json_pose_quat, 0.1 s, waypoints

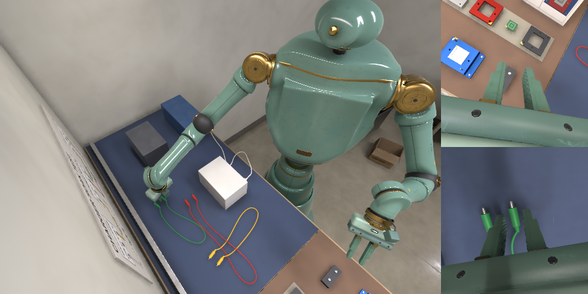R 441 -537 826, -6 -16 -98, -96 27 2, 24. L 486 206 1015, 63 -11 -76, -17 -99 0, 24. Base. Camera 798 -80 1778, -58 -25 -77, -36 93 -3
{"right": {"position": [0.441, -0.537, 0.826], "rotation": [0.074, 0.600, -0.795, 0.046], "gripper": 0.024}, "left": {"position": [0.486, 0.206, 1.015], "rotation": [0.031, 0.936, -0.078, 0.342], "gripper": 0.024}, "base": [0.000, 0.000, 0.000]}

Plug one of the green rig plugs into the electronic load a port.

{"right": {"position": [0.442, -0.537, 0.814], "rotation": [0.073, 0.604, -0.793, 0.047]}, "left": {"position": [0.485, 0.206, 1.015], "rotation": [0.032, 0.937, -0.077, 0.341]}}
